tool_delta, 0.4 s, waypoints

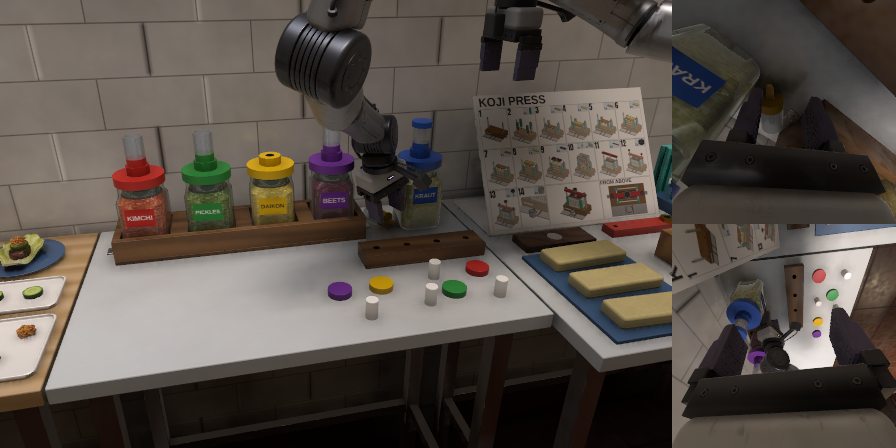R 308 166 984, 0 100 -1, 31 -1 -95, 94. L 105 455 1009, 17 97 17, -78 23 -58, 46. Base. Camera 515, 0 44 90, 100 0 0

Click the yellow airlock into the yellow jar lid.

R500500500 L501499539500501499500 B500500500
